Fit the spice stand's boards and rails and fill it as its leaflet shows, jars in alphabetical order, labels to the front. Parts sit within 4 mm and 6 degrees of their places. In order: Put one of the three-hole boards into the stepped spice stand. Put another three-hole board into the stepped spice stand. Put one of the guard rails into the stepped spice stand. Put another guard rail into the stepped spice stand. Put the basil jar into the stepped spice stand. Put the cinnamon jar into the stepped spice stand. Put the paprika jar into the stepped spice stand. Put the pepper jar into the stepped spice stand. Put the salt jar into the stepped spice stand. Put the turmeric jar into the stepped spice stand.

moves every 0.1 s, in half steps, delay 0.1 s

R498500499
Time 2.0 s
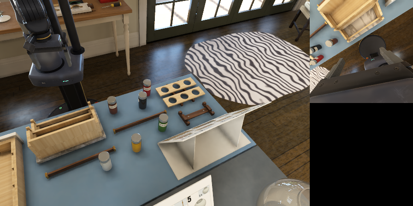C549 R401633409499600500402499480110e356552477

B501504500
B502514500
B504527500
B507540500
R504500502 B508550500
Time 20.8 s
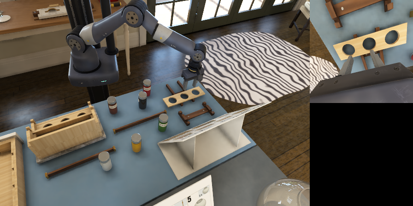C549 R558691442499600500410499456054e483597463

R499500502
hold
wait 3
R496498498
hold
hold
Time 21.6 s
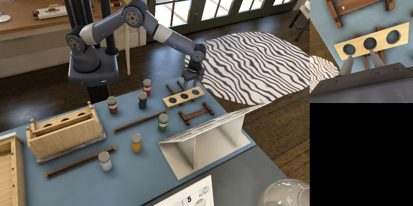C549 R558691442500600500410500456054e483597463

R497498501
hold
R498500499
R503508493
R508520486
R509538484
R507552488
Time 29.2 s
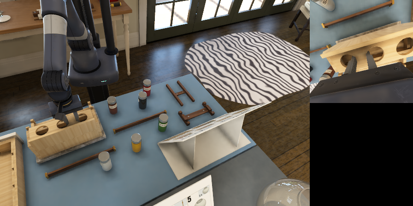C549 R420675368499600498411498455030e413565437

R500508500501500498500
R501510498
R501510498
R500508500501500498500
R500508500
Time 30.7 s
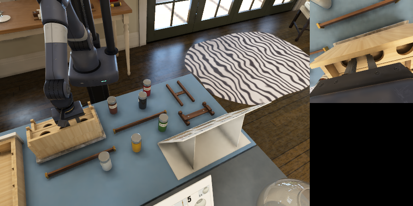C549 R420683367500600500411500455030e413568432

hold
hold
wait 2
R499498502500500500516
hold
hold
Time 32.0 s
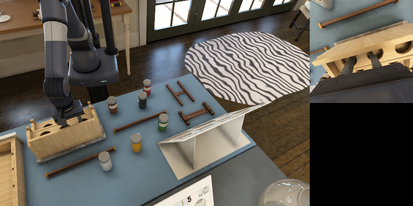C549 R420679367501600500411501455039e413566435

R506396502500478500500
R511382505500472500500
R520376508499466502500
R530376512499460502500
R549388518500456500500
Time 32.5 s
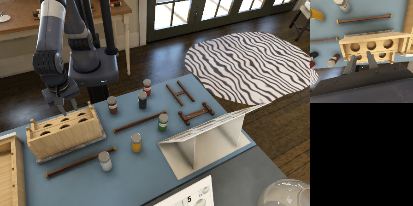C549 R424648368500600499425499434034e413559449

R568402524502456501500
R589430530502454501500
R607462533501450498500
R613500536501450498500
R615530536500450500500
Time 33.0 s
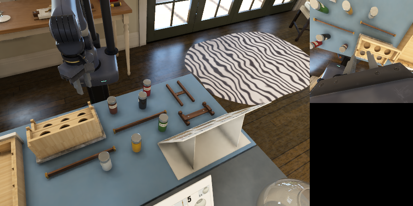C549 R447629375500600499461500408034e419557455

R605560534500450500500
R587582529501450498500
R569600522501452498500
R553612518500454500500
R538618513500458500500
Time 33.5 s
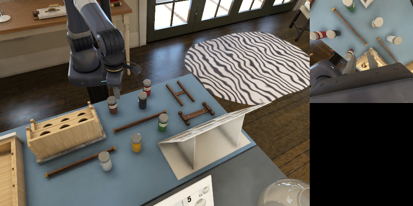C549 R472650383500600500508500400034e430562449

R527622509499462497500
R517618507499466497500
R509610504500472500500
R504586502500480500500
R499562502498488499500
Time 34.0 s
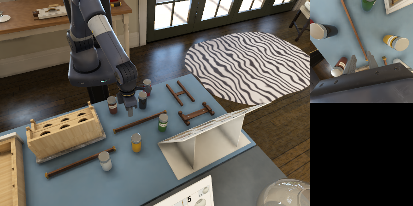C549 R478682385499600501540501408034e440571438

R499538502498492499500
R499522502
R497510501
hold
hold
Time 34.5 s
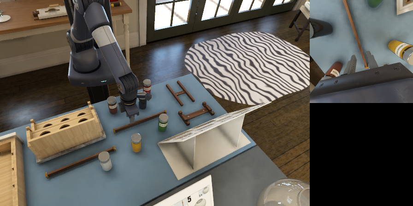C549 R478690385499600500544500410034e442573436

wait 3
R497498501
hold
hold
R503504503
R510514508
R515530511501500498500
R517540511
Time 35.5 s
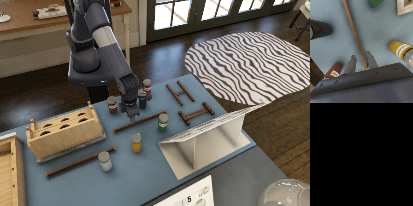C549 R481693386500600500544500410034e444575435

R512544507
R505540504
R499532502
R497518501
R497508501
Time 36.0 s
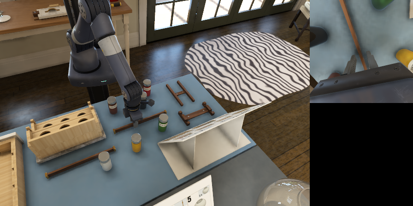C549 R482703387500600500544500410034e448580431

hold
hold
R497498501500500500466
hold
hold
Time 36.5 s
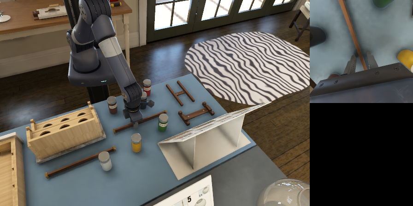C549 R482704387500600500544500410025e448580431

hold
hold
R500498500
hold
hold
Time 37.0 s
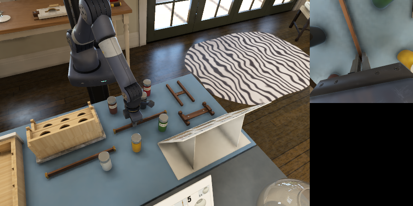C549 R483704387500600500544500410007e448580431

hold
R497486501
R497468501
R495440502
R492416503
R486394503
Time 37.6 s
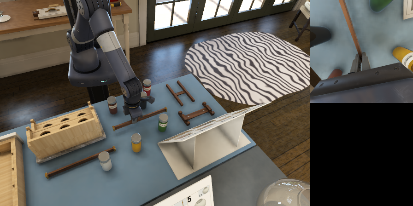C549 R482692387500600500544500410007e444574436

R478384502
R467380502
R456386501
R442394500
R425402499
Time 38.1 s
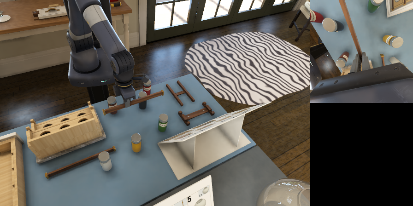C549 R472661387500600500544500410007e430562450

R407418501
R396434501
R387454501
R382470499
R375486499
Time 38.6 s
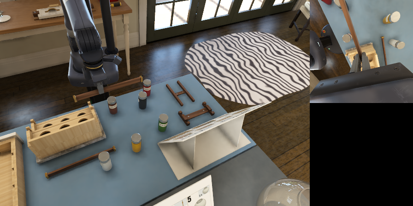C549 R444644387501600500544500410007e415555462

R373496500
R377508499499498502500
R377518499
R380534498
R384550498
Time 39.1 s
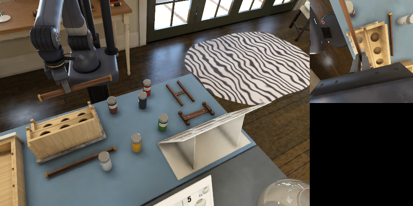C549 R407649387501600501545500411007e408554465

R399570498
R414586499
R435600499
R457604500
R474594500
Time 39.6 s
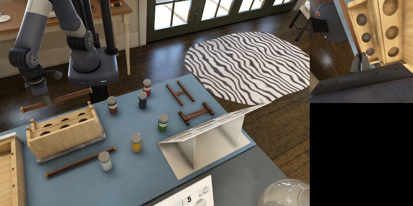C549 R389674388501600501545501411007e402558451

R487574501
R496550500
R499530502
R499514502
hold
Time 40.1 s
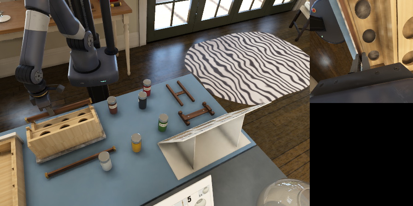C549 R388684388500600501545500411007e399562443

hold
hold
hold
hold
R502500501
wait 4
R500498500
hold
hold
hold
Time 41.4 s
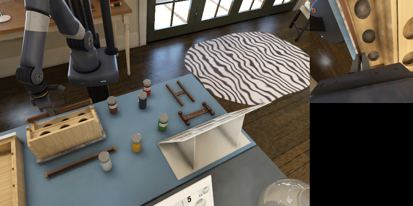C549 R388684387500600501545500411007e400562443

R499500502
R498504504
R500508504500502500500
R501510503
R500510500
R500510500
R499510502
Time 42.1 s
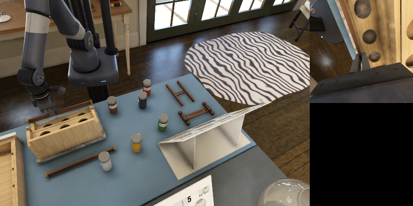C549 R388687388500600501544501410007e399563441

R499510502499500502500
R500512500
R500510500
R499510502
R499510502
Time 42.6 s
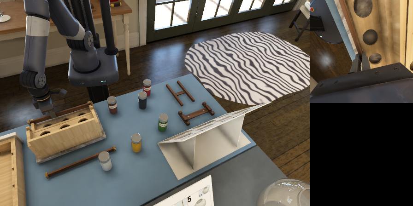C549 R388690388499600501545501411007e399564438

R499510502
R500510500
R500510500
hold
R499498502500500500500
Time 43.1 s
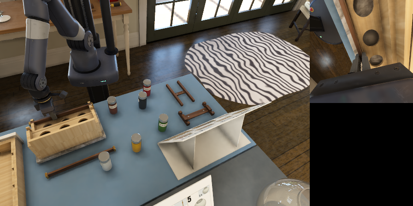C549 R388693388500600501545501411007e398565437

hold
hold
R500500500
hold
hold
R499500502500500500515
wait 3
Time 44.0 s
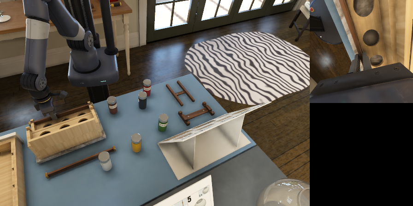C549 R388693388500600501545501411020e398565437

R500494500
R500484500
R500466500499500502512
R502442496
R508424486
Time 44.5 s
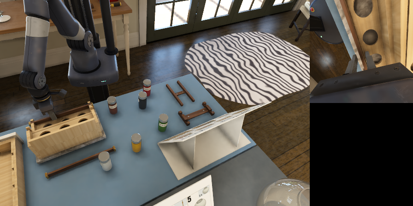C549 R388687388499600501545501411034e400562442

R519412465501500498500
R532414444
R539428425
R546444413
R549458406
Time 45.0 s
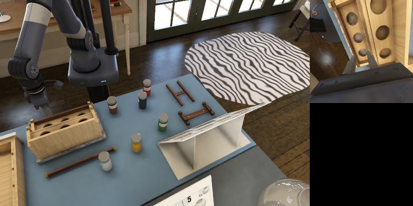C549 R395666373500600501545501411034e404562443

R552466400498500499500
R553478398
R552496400
R551520402
R546544413
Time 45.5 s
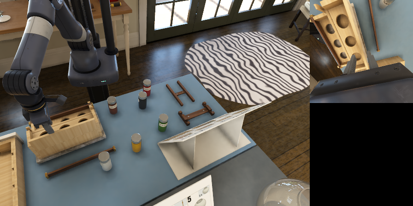C549 R411661343499600501544501410034e410575423

R535572430
R525590450
R514590471
R505576487
R502558496
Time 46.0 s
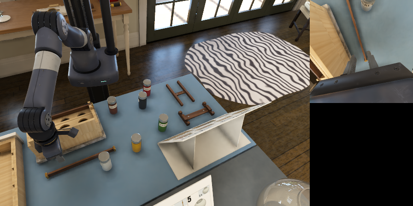C549 R417681330500600501545501410034e413591408

R500540500498500499500
R500524500
R500512500
R499504502
hold
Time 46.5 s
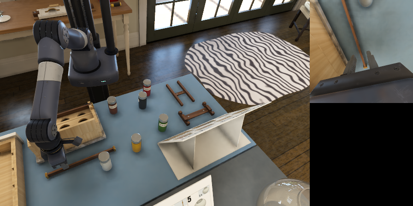C549 R418690330500600500545500410034e413594406

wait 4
R498498504
hold
hold
hold
R502504505500500500486
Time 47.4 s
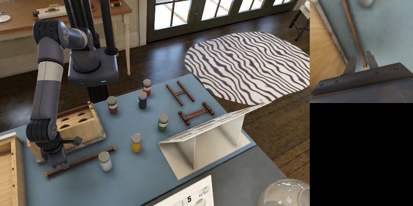C549 R417690330500600500545500410034e413594407

R509512510
R515528515498502499500
R517540518
R510544513500502500500
R504542506
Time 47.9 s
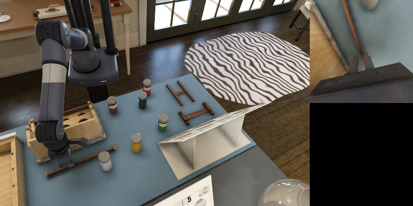C549 R421698333500600500543500410020e415595406

R501532503
R499518502
hold
hold
R499498502500500500480
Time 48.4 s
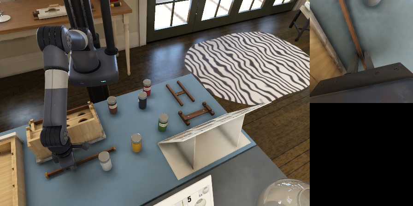C549 R421703333500600500543500410020e415597404

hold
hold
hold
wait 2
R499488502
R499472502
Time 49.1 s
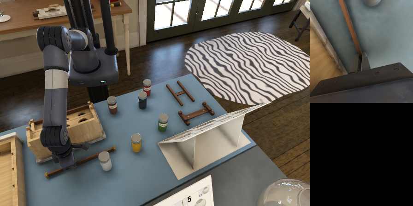C549 R421703333500600500543500410007e415597404

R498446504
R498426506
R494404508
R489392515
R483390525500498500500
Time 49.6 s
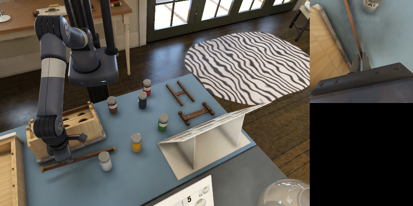C549 R420684334500600500543500410006e414586412

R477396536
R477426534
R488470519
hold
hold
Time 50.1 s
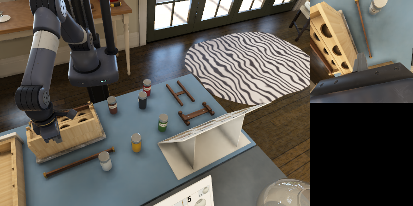C549 R416666341500600500544500410000e412577421

R500508496500500500520
R498520488
R498540478500502500500
R498558469
R498570469500502500500
